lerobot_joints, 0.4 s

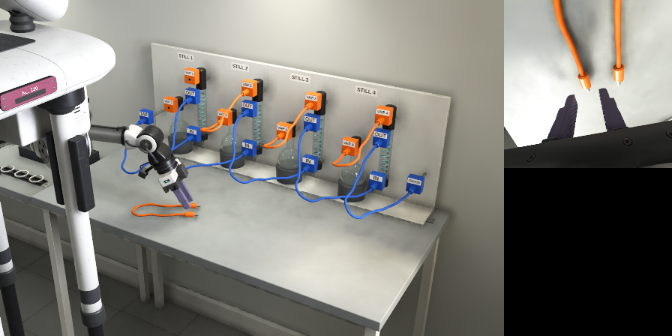R joints -69 79 105 139 -68 -62 -10, 590 -103 52, 21 -40 -89, 89 46 0, 32. Torso joints 666. Base. Camera -763 -1127 999, 77 46 -44, 51 -86 1
{"j1.pos": -68.8, "j2.pos": 79.5, "j3.pos": 104.7, "j4.pos": 138.9, "j5.pos": -67.6, "j6.pos": -62.3, "j7.pos": -10.2, "grip.pos": 29, "t1.pos": 666.4, "forward.pos": 0.0, "left.pos": 0.0, "turn_left.pos": 0.0}

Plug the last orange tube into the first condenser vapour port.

{"j1.pos": -68.8, "j2.pos": 76.8, "j3.pos": 109.9, "j4.pos": 136.7, "j5.pos": -62.6, "j6.pos": -60.5, "j7.pos": -9.1, "grip.pos": 29, "t1.pos": 666.4, "forward.pos": 0.1, "left.pos": -0.2, "turn_left.pos": 0.0}
